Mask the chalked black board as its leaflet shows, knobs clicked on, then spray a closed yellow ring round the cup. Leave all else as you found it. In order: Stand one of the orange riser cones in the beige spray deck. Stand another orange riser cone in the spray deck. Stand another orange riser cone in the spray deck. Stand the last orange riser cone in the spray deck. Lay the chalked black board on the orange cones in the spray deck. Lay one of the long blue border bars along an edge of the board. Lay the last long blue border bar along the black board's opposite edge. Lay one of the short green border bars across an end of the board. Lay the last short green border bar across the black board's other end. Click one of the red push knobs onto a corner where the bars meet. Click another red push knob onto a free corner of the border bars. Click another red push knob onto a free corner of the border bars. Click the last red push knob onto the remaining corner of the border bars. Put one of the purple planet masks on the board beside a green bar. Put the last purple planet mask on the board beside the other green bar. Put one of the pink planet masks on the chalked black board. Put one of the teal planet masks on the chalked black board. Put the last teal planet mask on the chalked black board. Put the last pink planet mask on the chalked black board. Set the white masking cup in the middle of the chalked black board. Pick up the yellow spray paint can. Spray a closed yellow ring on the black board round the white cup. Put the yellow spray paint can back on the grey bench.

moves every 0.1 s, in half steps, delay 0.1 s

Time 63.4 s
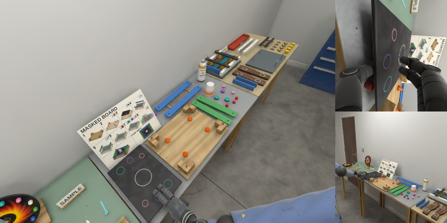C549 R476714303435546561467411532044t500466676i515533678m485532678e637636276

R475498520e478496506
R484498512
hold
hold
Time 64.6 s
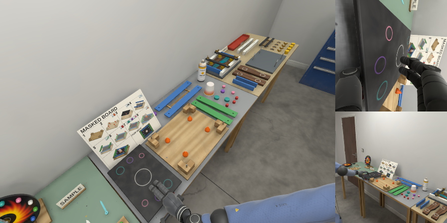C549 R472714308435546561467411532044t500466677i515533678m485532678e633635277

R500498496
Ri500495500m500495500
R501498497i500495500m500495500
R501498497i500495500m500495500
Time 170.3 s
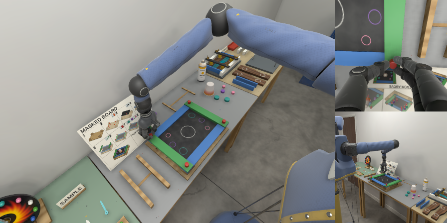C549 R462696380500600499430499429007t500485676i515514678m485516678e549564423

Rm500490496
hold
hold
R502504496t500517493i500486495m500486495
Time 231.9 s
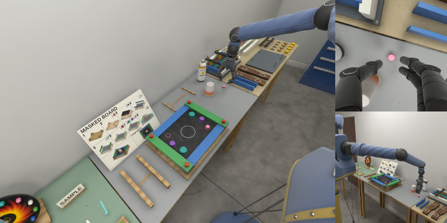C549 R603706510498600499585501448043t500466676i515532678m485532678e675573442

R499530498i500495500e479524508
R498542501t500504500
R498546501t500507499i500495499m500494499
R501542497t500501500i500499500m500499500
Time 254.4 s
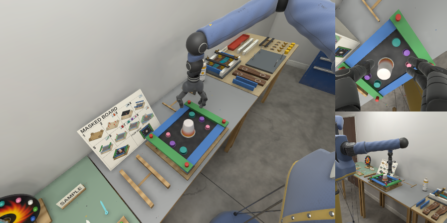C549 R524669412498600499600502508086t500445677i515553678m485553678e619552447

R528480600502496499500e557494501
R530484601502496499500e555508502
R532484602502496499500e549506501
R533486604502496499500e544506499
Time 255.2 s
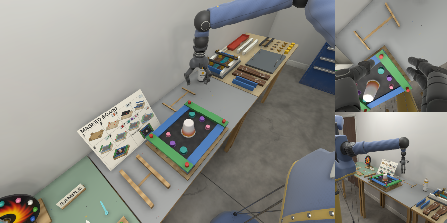C549 R537664458499600499599502514086t500445677i515553678m485553678e640550447

R532492602503496498500e504500500
R532492602502496499500e496498500
R530492601502496499500e496500500
R532494602502496499500
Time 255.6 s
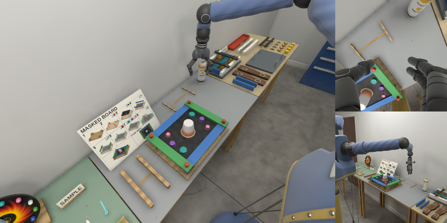C549 R544663481499600499598501518086t500445677i515553678m485553678e643550447

R530496601503496501500
R530498601504496500500
R530498601503496498500
R528498600502496499500
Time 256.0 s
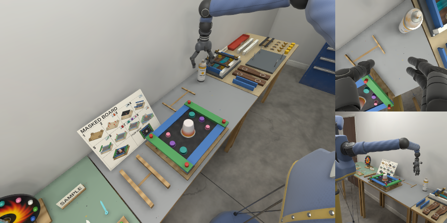C549 R551663504499600499598501521086t500445677i515553678m485553678e641551447

R529502602503496501500
R529504599504494500500
R527508587
R522510575503496498500
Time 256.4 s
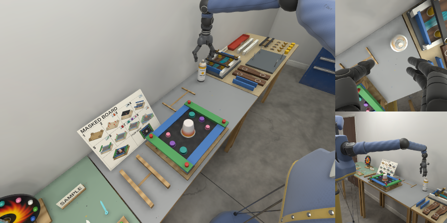C549 R557664527499600499597501525086t500445677i515553678m485553678e631553448

R516516553
R508516533503498501500
R503510512
hold
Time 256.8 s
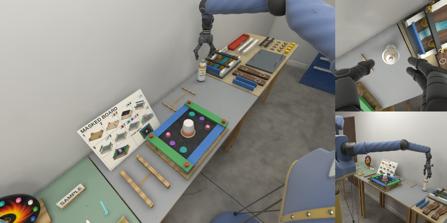C549 R560668539499600499596501526086t500445677i515553678m485553678e620557448

R501496495502500499500
hold
hold
hold
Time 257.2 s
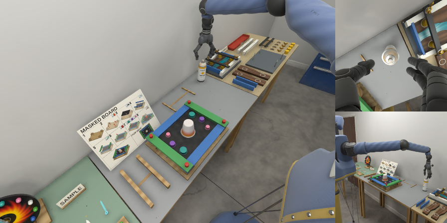C549 R560668539499600500596501526086t500445677i515553678m485553678e619557448

hold
R503496493
hold
hold
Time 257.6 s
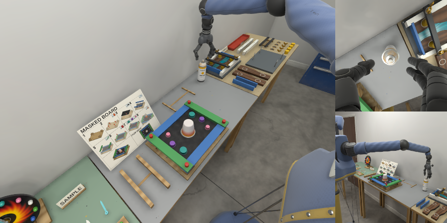C549 R560668539499600500596501526086t500445677i515553678m485553678e619557448

hold
R499514494t500503500i500497500m500497500
R498532492500502500500t500507500i500495500m500495500
R499550494498504501500t500503500i500498500m500498500
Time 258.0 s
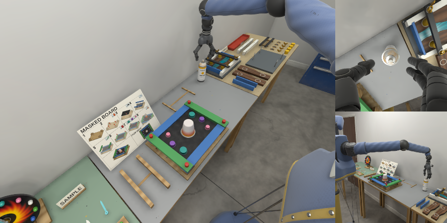C549 R560671538499600500596501526083t500446677i515552678m485552678e619558448

R500560496t500508500i500494500m500494500
R501568495t500498500i500501500m500501500
R500570493t500498500i500501500m500501500
R501564495
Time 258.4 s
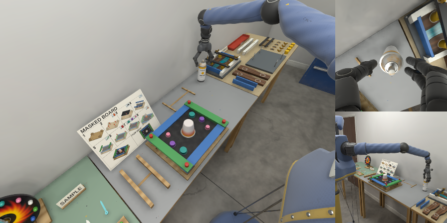C549 R560685538499600498597501525075t500451677i515549678m485549678e616565448

R501556495
R499544494
R501532495
R502524496
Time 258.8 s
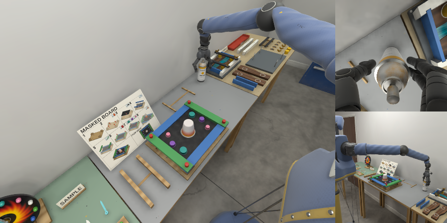C549 R559697538499600499597501525079t500449677i515550678m485550678e614573448

R504518495
R503510493
hold
hold
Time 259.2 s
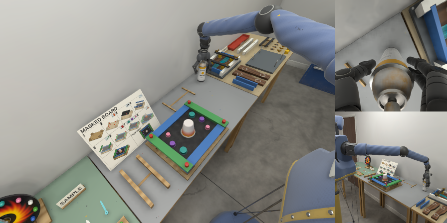C549 R560702538499600499597501525079t500448677i515550678m485550678e613576448

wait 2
Rt500504500i500496500m500496500
Rt500505500i500495500m500495500
Rt500505500i500495500m500495500
Rt500505500i500495500m500495500
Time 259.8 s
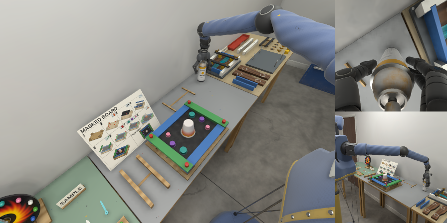C549 R559702538499600499597501525074t500451677i515548678m485548678e613576448

Rt500505500i500495500m500495500
Rt500505500i500495500m500495500
Rt500505500i500495500m500495500
Rt500505500i500495500m500495500
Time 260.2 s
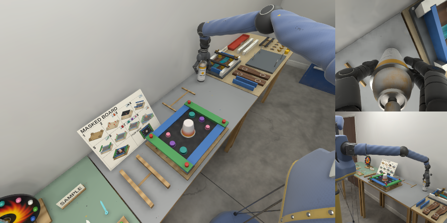C549 R559702538499600499597501525062t500457677i515542678m485542678e613576448

Rt500499500i500500499m500495500
Rt500503500i500498500m500498500
Rt500507499i500495499m500496499
Rt500511498i500492499m500494499
R500494493t500511498i500492499m500493499
R500480481502504499500t500511498i500491499m500492499
R500466469502508499500
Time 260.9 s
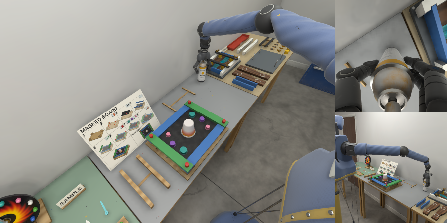C549 R559702538499600499597501525058t500459677i515541678m485539678e613576448

R502462457502516499500
R500464449500526500500
R497468445500532500500
R496470444500536500500
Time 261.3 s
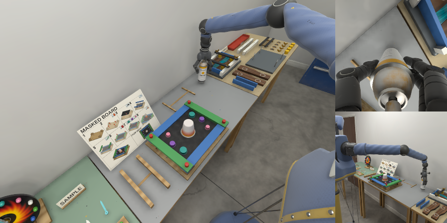C549 R559695530500600500599500513058t500459677i515541678m485539678e625570449

R495476442500538500500e531494500
R497476441498538501500e531494500
R496476439498536501500
R497476441498536501500
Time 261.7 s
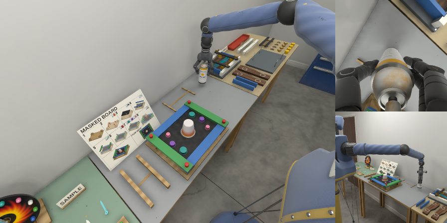C549 R558690517500600501598501481058t500459677i515541678m485539678e636567449

R496480439500536500500
R496478439500536500500
R494478436498536501500
R497480437496536500500
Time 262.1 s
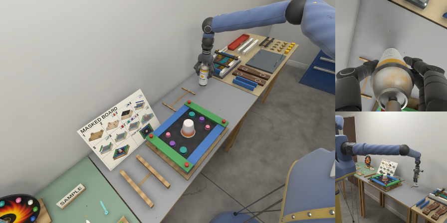C549 R557686504500600501589501455058t500459677i515540678m485539678e644567448

R496482439494536501500
R496482439492536502500
R496482439491536501500
R495482438491536501500e503498498
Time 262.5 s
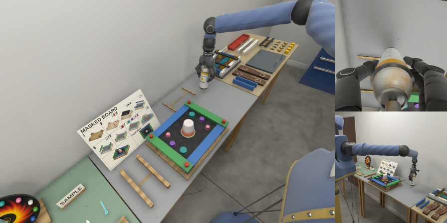C549 R556683491498600497574500432058t500459677i515541678m485539678e650568448

R493484439489536502500
R495484438488536500500
R498486438488536500500
R494482440488536500500e505488497
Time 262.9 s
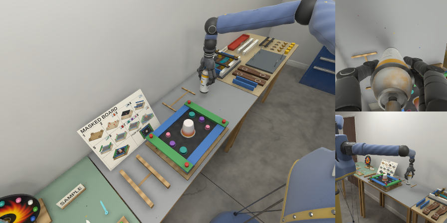C549 R555681478497600491552494415058t500459677i515540678m485539678e654568447

R494484440487534498500e502484499
R494482440487534498500
R494484440487534498500
R494486440486534497500
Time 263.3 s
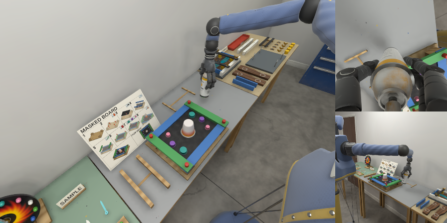C549 R553678465494598484528486405058t500459677i515540678m485539678e657566446

R493488439486534497500
R493486439486534497500
R494486440485534495500
R494488440485532495500
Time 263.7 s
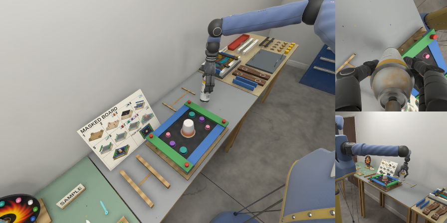C549 R552677454492597477505477403058t500459677i515540678m485539678e660567446

R492488440484532496500
R493488439482534494500e508502498
R493490439484532493500
R492490440484532493500
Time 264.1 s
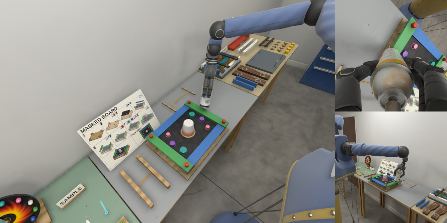C549 R550675439489594467477465409058t500459677i515540678m485539678e662569445

R493490441483532491500
R492490440480530491500
R492492440480530491500
R492492440482530490500
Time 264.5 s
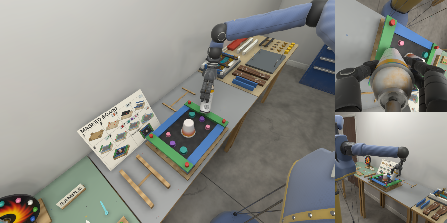C549 R548673427487590458454457422058t500459677i515540678m485539678e663570445

R492492440482530490500
R492492440480530491500
R492494440479530489500
R490494441479528489500
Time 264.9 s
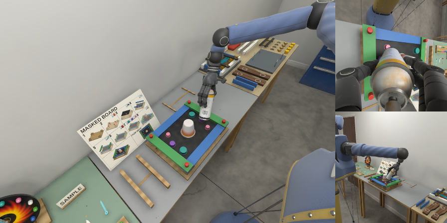C549 R546673414483585450434452442058t500459677i515540678m485539678e665572445

R488496442480528486500
R490496441480528486500
R487496440478526487500
R489496446480524486500
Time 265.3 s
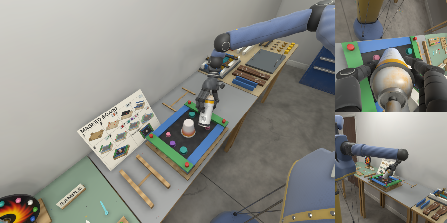C549 R543672401481579441419453464058t500459677i515540678m485539678e665575445

R494498464488514491500
R499496487495506499500
hold
R502496499
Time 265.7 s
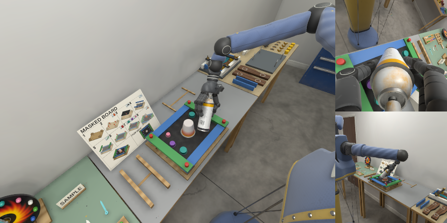C549 R542672395479575437414455476058t500459677i515540678m485539678e666577444

hold
hold
R499496498
hold
hold
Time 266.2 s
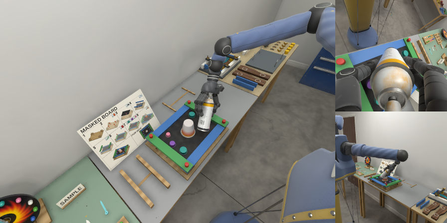C549 R542672395479575437414455476058t500459677i515540678m485539678e666577444

R501496497
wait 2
R493498474490510492500
R488500449482520485500
R484502439478524483500e494510501
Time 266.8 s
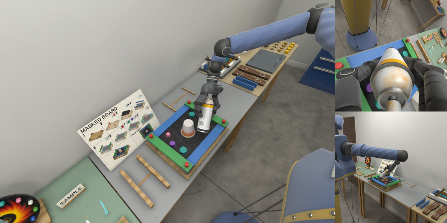C549 R541673393479573435412457480058t500459677i515540678m485539678e665577445

R485502441478524483500
R483502440478522483500
R483506440475522482500
R479510442475522482500
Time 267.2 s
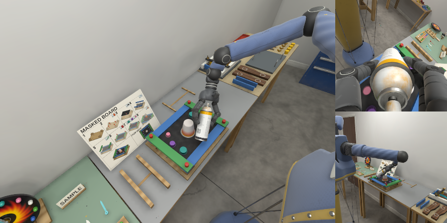C549 R538674381477565428405468501058t500459677i515540678m485539678e663580445

R478512443475520482500
R478514448477516486500
R478516455481512493500e480522502
R475520462485506498500
